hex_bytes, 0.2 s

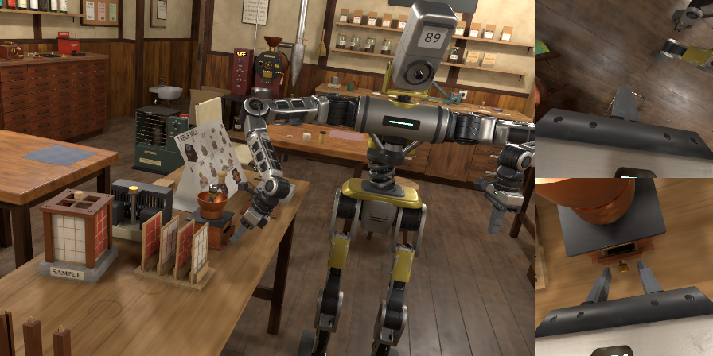R -22 627 1241, -48 86 14, 27 0 96, 46. L 691 472 1131, 0 100 0, 0 0 100, 0. Base. Camera 663, 4 33 94, 99 -11 0

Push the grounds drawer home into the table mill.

7F380A7F7800800800AC4800800800800800800FF9800800800
